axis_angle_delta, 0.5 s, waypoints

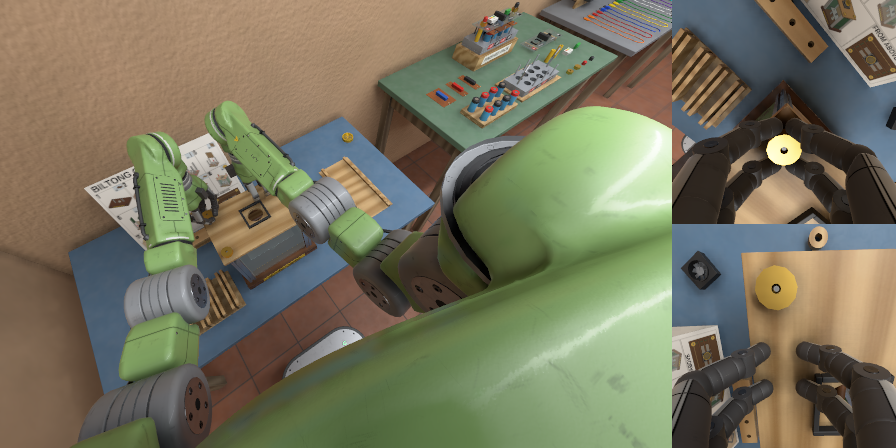R 613 -101 1013, 1 0 -100, -100 -2 -1, 21, tips 19 -19 146, 18 18 146, -18 18 146, -18 -18 146. L 614 59 1014, 1 0 -100, 72 -69 1, 2, tips 18 8 146, 18 -9 147, -18 -9 146, -18 9 147. Base. Camera 85 -36 1673, 39 -27 -88, -56 -83 0

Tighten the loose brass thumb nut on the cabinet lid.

right position: -0.1 -0.1 -1.0; rotation: 0.00 1.00 0.01 0.5; gripper: 1.9; thumb: -0.1 0.0 0.0; index: 0.0 -0.1 0.1; middle: 0.0 0.0 0.0; ring: 0.0 0.0 0.0
left position: 0.0 0.0 0.0; rotation: 0.07 0.12 -0.99 4.0; gripper: 1.3; thumb: 0.0 0.8 0.0; index: 0.0 -0.7 0.0; middle: 0.0 -0.6 0.0; ring: 0.0 0.7 0.0
base: 0.0 0.0 0.0
